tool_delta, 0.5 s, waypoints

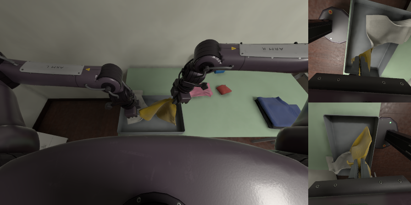R 108 486 265, -17 99 -1, 13 1 -99, 5. L -97 535 219, 15 99 4, -12 -2 99, 3. Base. Head 0 62. Camera 851, 0 88 47, 100 0 0

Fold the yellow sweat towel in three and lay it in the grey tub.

R541462490506502512496 L464541490498497512497 B500500500
